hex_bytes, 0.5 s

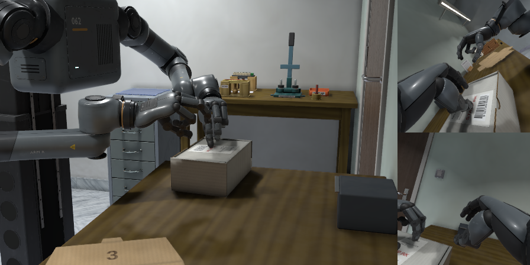R -8 215 1025, 76 58 29, 65 -69 -32, 46, tips 17 15 124, 26 78 125, 6 78 125, -13 40 67. L 31 277 1155, 8 83 -56, -12 57 82, 29, tips 16 -19 125, 25 -65 125, 6 -65 125, -13 -40 67. Base. Camera 1192, 0 22 97, 100 1 0

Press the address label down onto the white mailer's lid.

8008008008008008008508008008008008008008008008008008008008007F07DD800800800CAA81175A7F0800800800800800800800800800800800800
